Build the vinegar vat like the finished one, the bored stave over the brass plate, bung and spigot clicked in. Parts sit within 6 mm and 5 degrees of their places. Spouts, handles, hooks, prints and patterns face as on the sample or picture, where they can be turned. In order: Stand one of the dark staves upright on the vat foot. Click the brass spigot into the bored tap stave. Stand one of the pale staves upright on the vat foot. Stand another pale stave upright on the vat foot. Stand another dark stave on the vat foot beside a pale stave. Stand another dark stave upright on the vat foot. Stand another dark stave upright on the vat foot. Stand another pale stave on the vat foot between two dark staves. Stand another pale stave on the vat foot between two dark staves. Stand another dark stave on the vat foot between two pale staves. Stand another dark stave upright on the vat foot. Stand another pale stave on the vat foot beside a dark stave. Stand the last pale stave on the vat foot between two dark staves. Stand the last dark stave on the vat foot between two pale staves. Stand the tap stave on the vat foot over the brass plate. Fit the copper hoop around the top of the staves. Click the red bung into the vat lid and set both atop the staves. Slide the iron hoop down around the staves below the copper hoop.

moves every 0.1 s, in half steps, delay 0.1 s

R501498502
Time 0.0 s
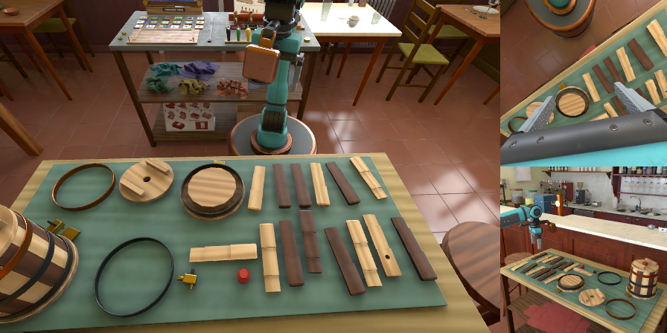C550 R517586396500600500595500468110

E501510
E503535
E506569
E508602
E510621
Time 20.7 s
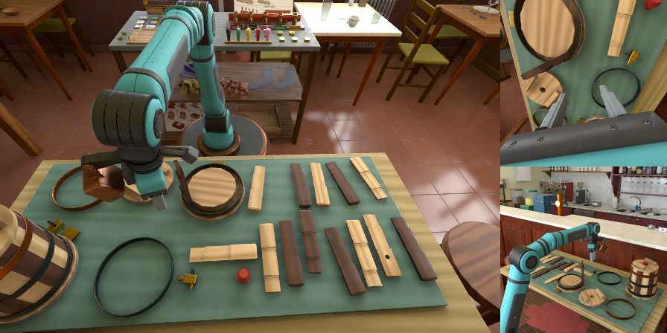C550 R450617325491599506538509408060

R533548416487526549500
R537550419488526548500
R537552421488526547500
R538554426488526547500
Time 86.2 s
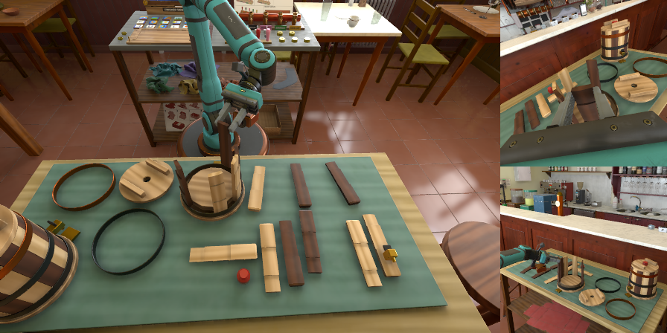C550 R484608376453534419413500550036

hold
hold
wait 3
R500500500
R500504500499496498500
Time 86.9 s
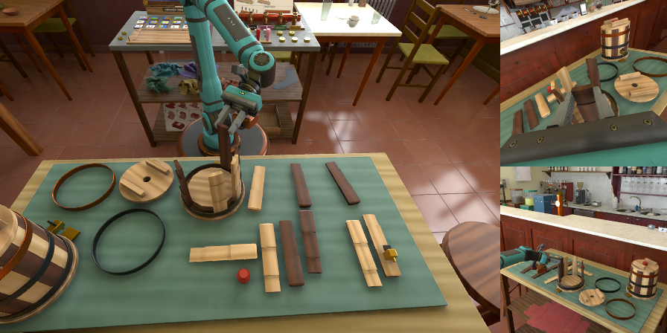C550 R484609376453534419413500550036

R500508500
R498510501
R499512503
R499514503
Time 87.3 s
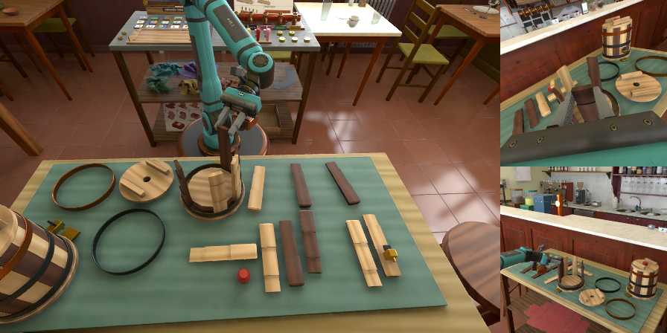C550 R484611375454534418413501549036

R501514502
R501514502
R501514502
R499514503
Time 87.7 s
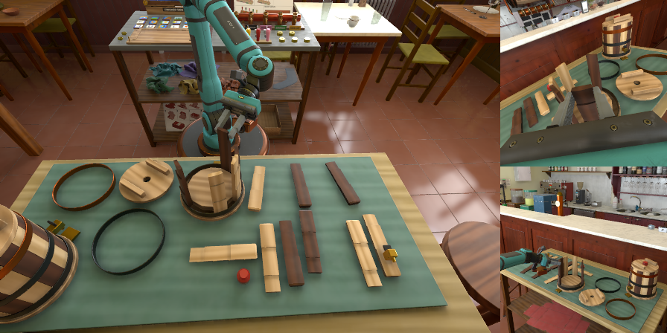C550 R484613375455534418413501549036

R499514503
R499514503
R499514503
R499510503
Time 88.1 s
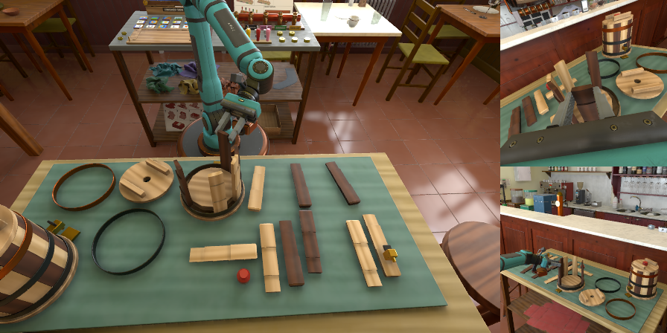C550 R484615375455534418413501548036

hold
hold
hold
R501498502500500500510
hold
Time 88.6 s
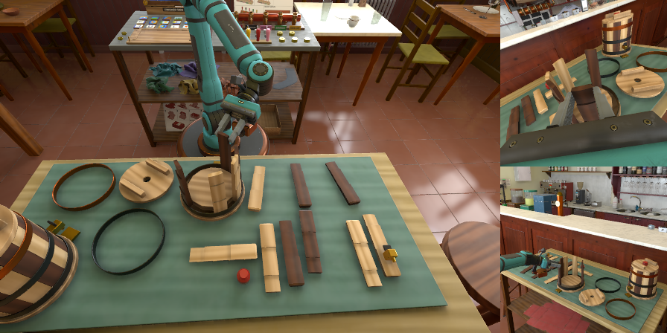C550 R484617375455534418413501549036

hold
hold
hold
R502494508
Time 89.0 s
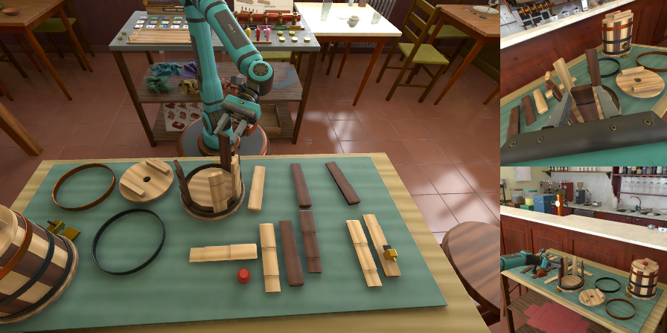C550 R484617375455534418413501549046

R507488517
R514476529
R523468538
R542470534506496499500
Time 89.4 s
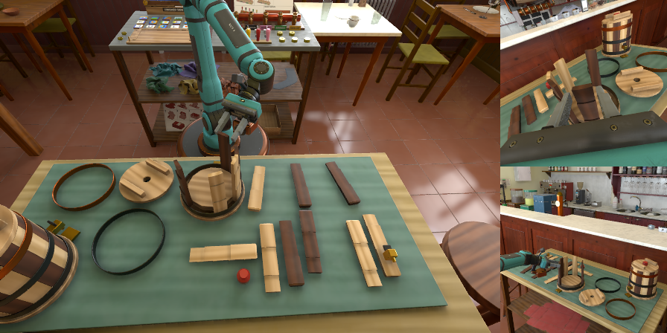C550 R485616377455534418413501549046

R558478523512490498500
R577494499520484496500
R591508474528480494500
R596522447535476494500
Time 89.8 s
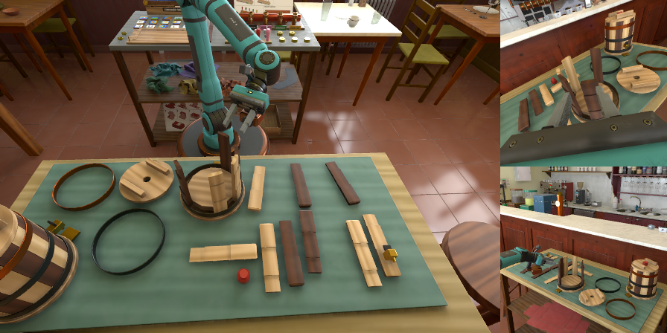C550 R491613381457537418411499546046

R598534422540474492500
R595546404542470490500
R591554388543468489500
R585560381543468489500
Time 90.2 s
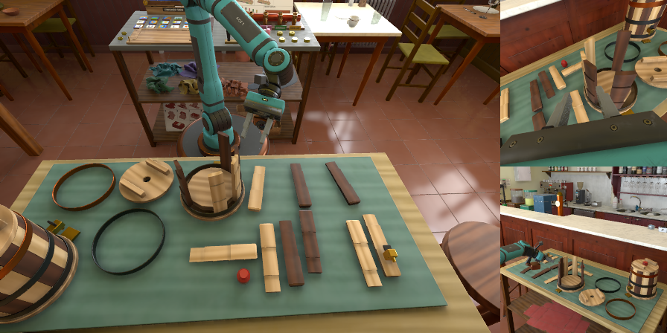C550 R507617371469556423406495533046

R578562378543466489500
R572566376541466490500
R566570376539466490500
R560572379537468490500
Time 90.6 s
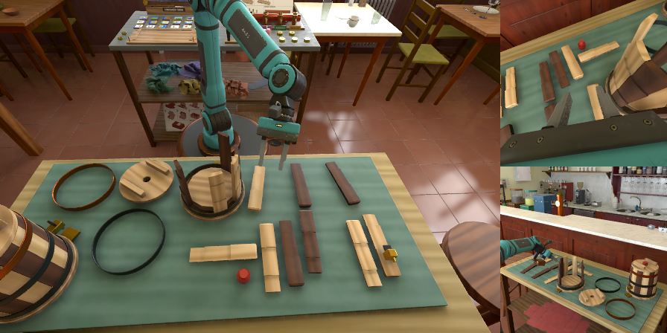C550 R518625355483572432402494518046

R553574385533472490500
R545572401527476490500
R537570417522480491500
R524562444516486494500
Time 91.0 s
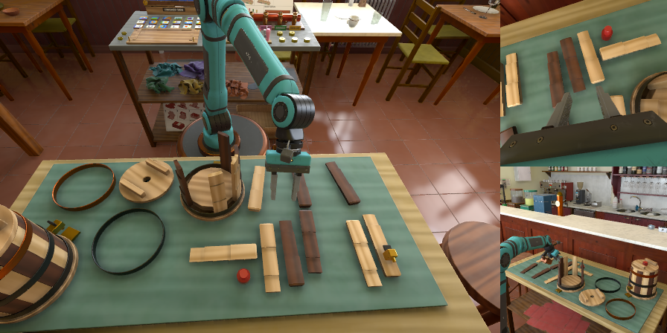C550 R528638335498585447400497500046

R513556468
R507542488
R502528498500498500500
R500516502
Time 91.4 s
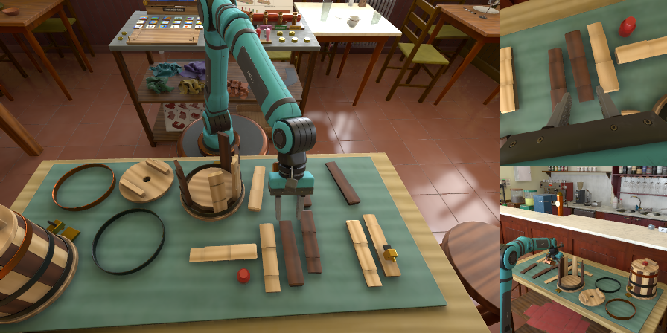C550 R531647328503589454400500494046

hold
hold
hold
hold
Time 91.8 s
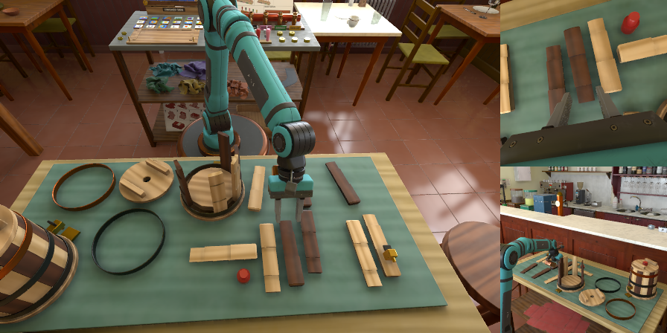C550 R531650328503588453400500494046

R498512502
R498526502
R498540502
R500542502
R500538502
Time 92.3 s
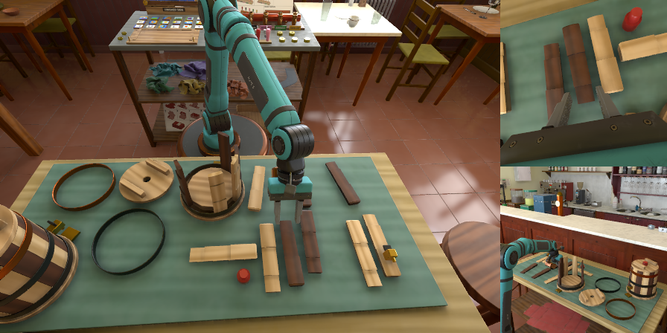C550 R531653327503588453400500494046

R500530502
R498520502
R498514502
hold
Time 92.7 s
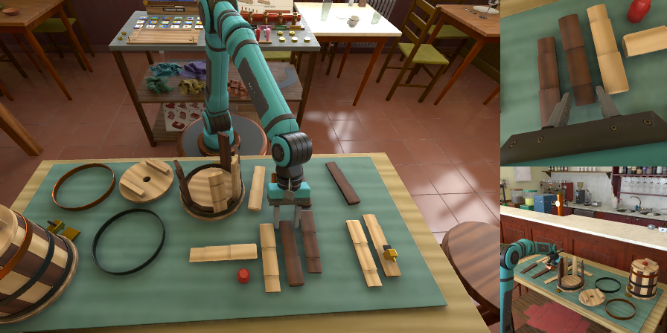C550 R531659327503588453400500494046

hold
hold
R500498504500500500460
R500496504500500500460
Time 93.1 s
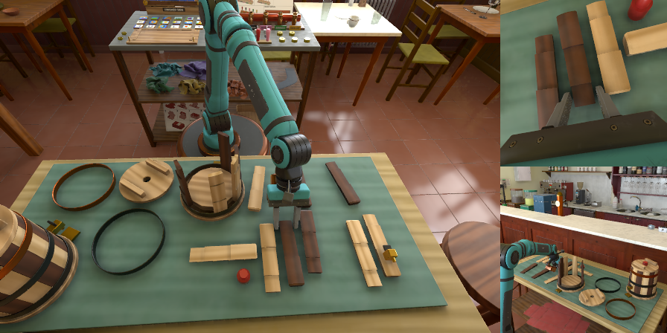C550 R531660327503588453400500494046

R500496502500500500460
R500496502500500500490
R498496502500500500490
R498488502500500500490
R498480502
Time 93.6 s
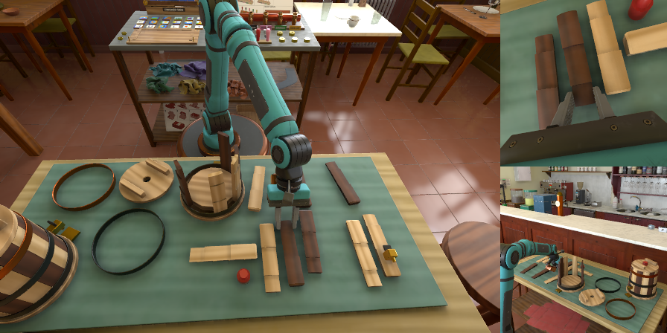C550 R531660327503589454400500494036

R500462502
R498446504500502498500
R493428508502506494500
R485414511507514488500
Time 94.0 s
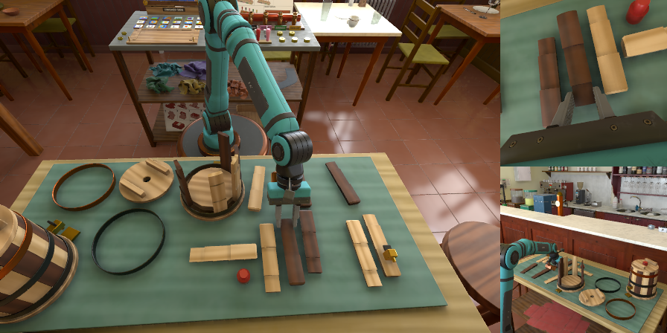C550 R531657327503589454400500494036

R475404517511522481500
R465396521517528475500
R456390526520532470500
R447384528521534469500
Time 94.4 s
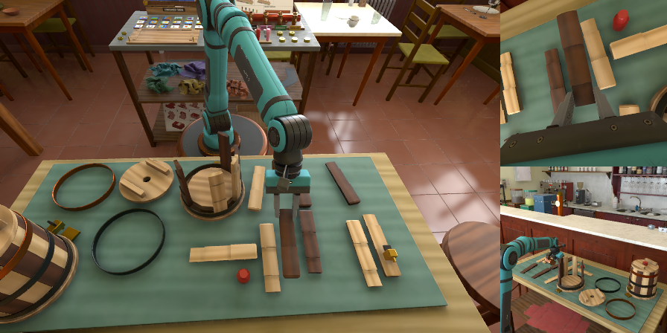C550 R528643329506591458400508503036

R436382531522536468500
R430382533522538467500
R419382533523538467500
R411382534523538466500
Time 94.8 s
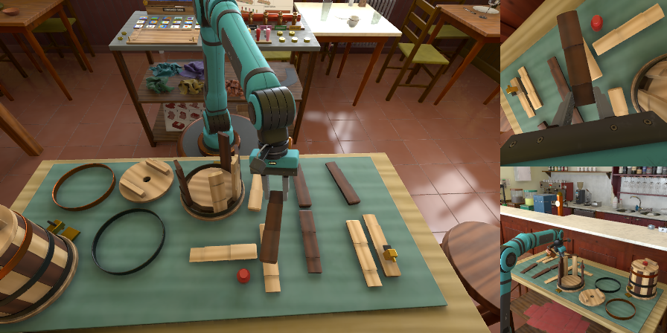C550 R521629332513593466404520520036

R404388536524536468500
R398390536524536467500
R394396537525536467500
R390402536525536466500
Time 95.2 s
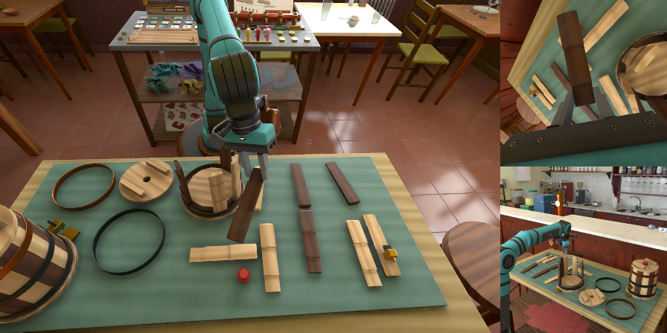C550 R506610338524594475417534544036

R387410534524536466500
R384418534526536467500
R382426536526536468500
R382436535526536467500
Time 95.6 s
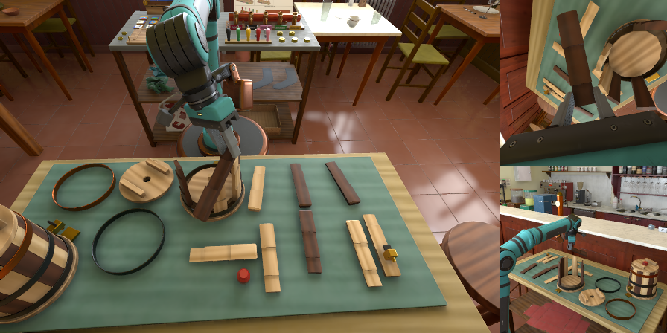C550 R490596343537591481434540563036

R384446535527536468500
R387458536526536467500
R393470536527536467500
R400482537526536467500
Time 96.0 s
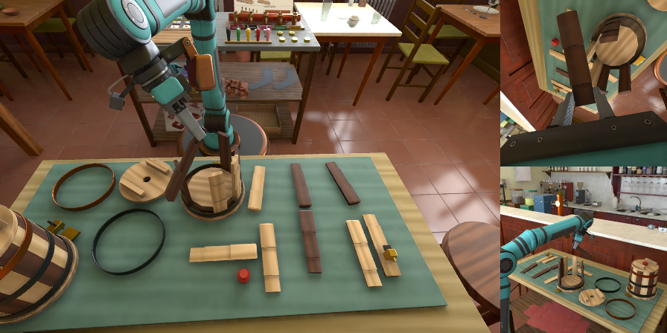C550 R472588348549586486454539580036

R412494539526536466500
R422506540524536467500
R436518540526534466500
R448528541525534465500
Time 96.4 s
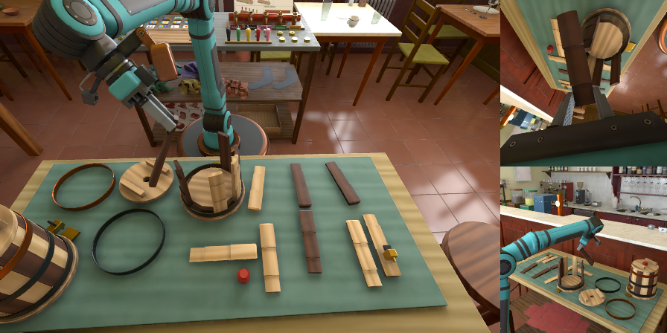C550 R458586353561578486477534591036

R462540540525532464500
R473546539525532463500
R484550537524532464500
R494554532524534464500
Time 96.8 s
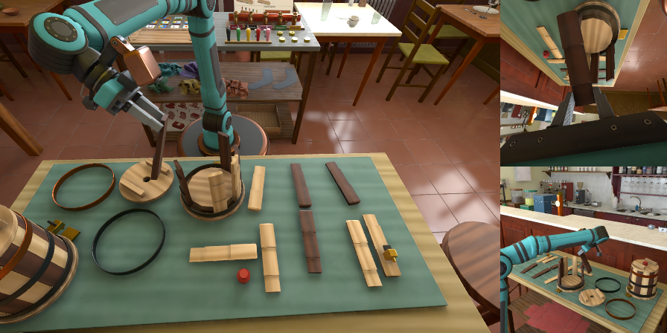C550 R452591358571569485496525597036

R501556528523532465500
R508556523521532466500
R513552518518528471500
R517550513516524475500
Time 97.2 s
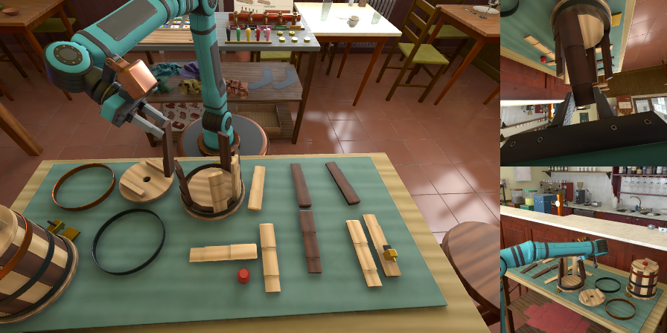C550 R451600363581555479519510598036

R516544507512516483500
R516538504
R513528500
R511518501
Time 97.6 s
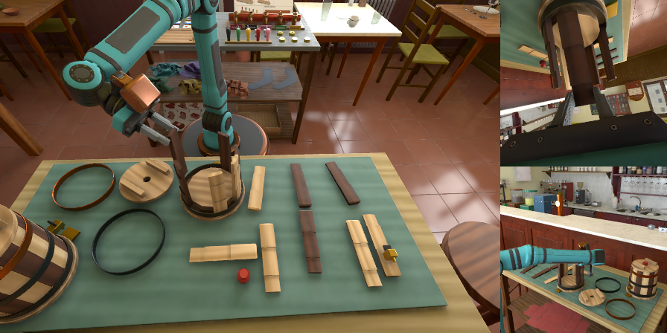C550 R453607364584547474529500596036

hold
hold
hold
hold
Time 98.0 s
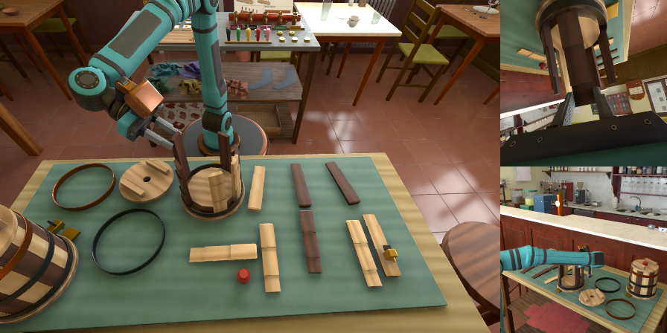C550 R454610364584547474530500595036

hold
hold
R503498501
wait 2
R504500501
R504504501
R506508500
R504512501
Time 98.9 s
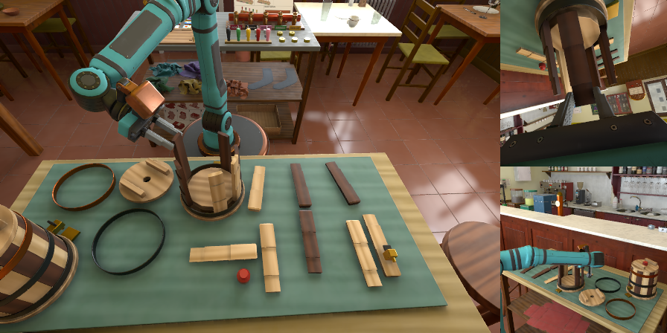C550 R455610364584547474530500596036

R503514501
R503514501
R501514502
R501514502
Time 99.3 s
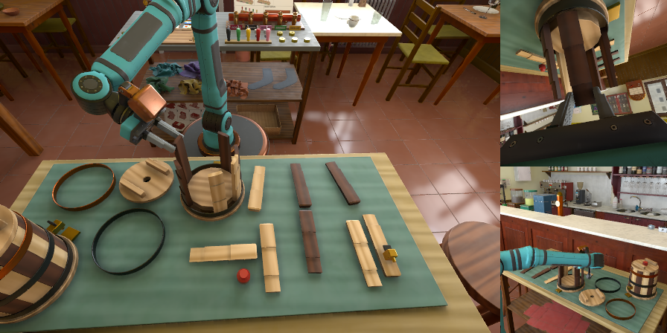C550 R455613364584547474530500596036

R501514502
R501514502
R501514502
R501514502
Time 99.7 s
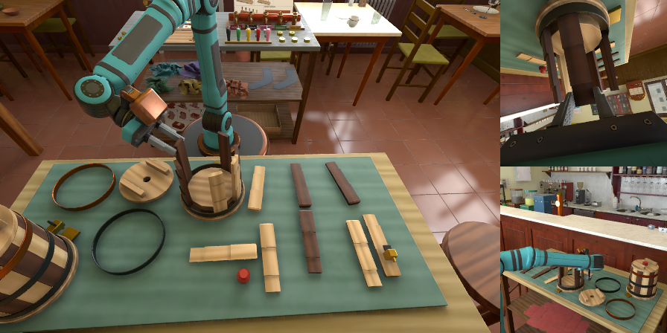C550 R455615364584547474530500596036

R501514502
hold
hold
hold
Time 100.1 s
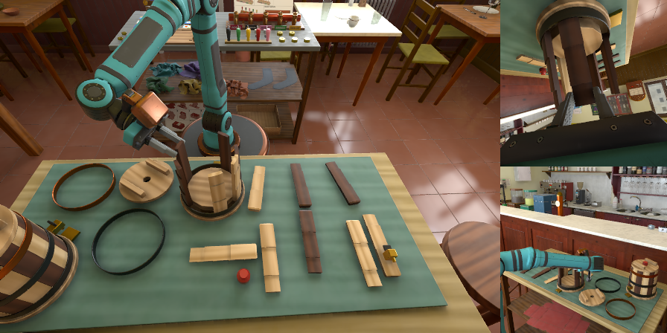C550 R455617364584547474530500595036

hold
R501498502499500498510
hold
hold
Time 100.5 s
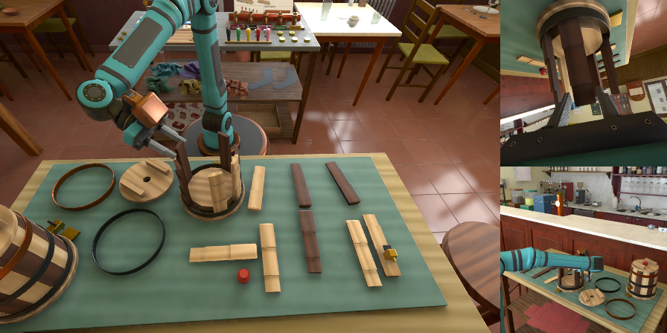C550 R455618364584547474530500596046

hold
R499498503
R493494504
R483486507
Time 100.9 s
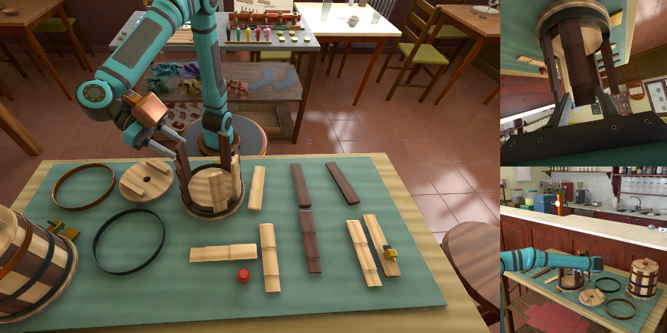C550 R455618364585546474530500595046

R470476511
R458468513
R451472498501498504500
R449482476500494506500
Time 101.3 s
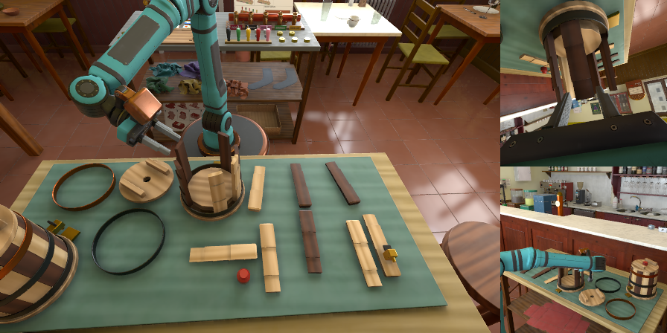C550 R450615365585546474530500595046

R454500447500490508500
R464514421501486510500
R480526402501484512500
R496538387502482514500
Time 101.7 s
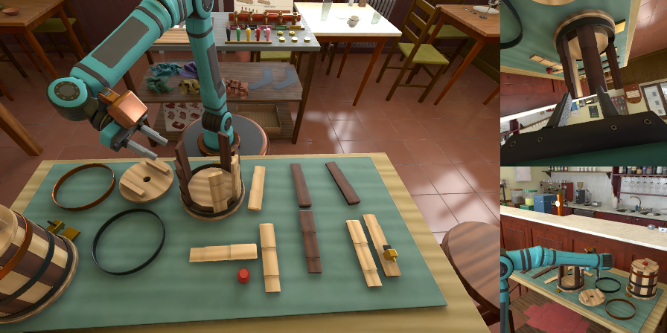C550 R444614357584550478525500597046

R517546378502480516500
R535554371502478518500
R553558372501478518500
R565562376501478518500
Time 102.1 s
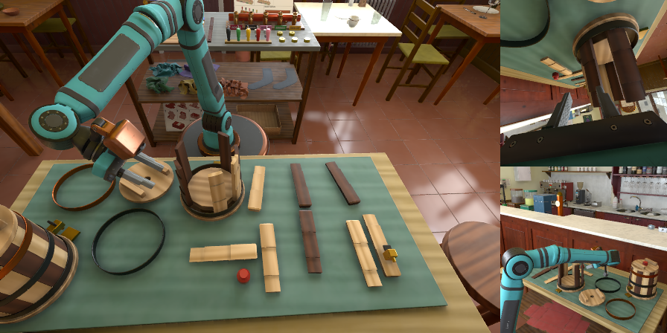C550 R446622339581557488514501599046

R575566383500480516500
R583566389502480516500
R587568395501482514500
R584568404501484512500
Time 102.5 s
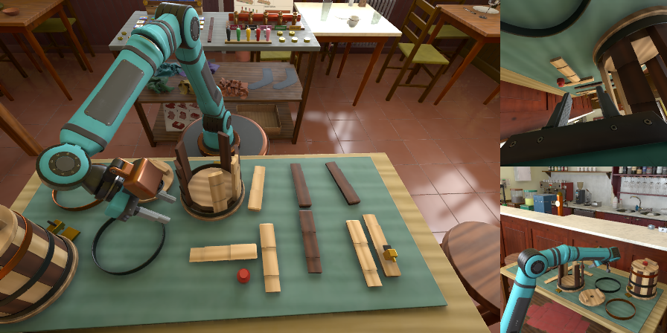C550 R456632321576565497503500600046

R576568420500486510500
R564564436500488508500
R543558459
R523552477
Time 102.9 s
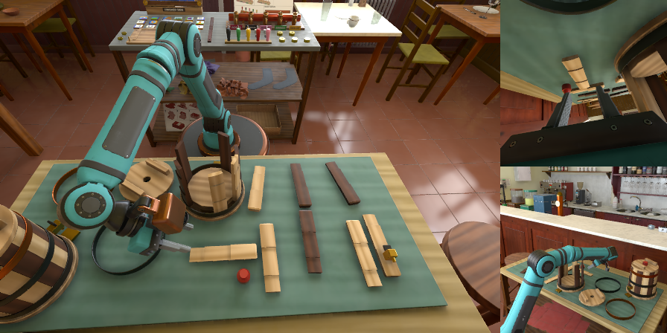C550 R468642309573569504496500600046

R508540492
R502528500
R500514502
hold
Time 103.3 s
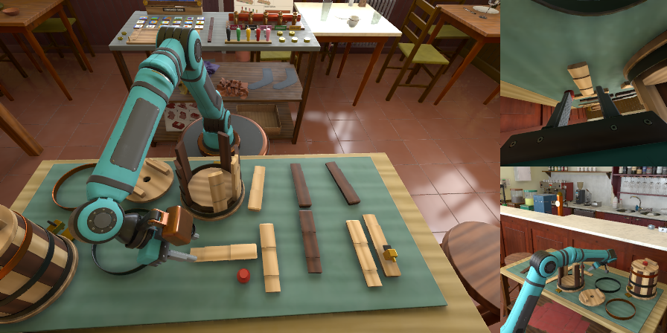C550 R470649307572569504494500600046

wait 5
R498496502
hold
hold
R498512502
R498526502
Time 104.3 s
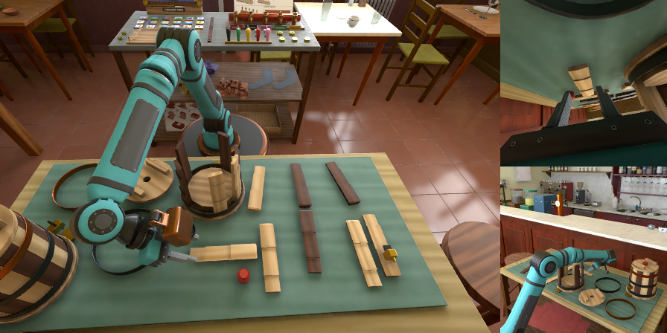C550 R470649306572569504495500600046

R498538502
R498542502
R500538504
R500532504
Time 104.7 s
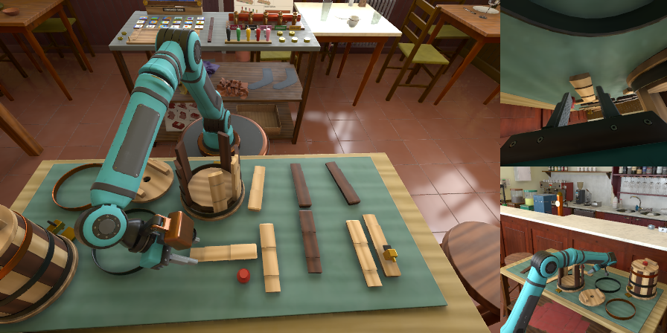C550 R470654306572569504495500600046

R500522502
R500514502
R500508502
hold
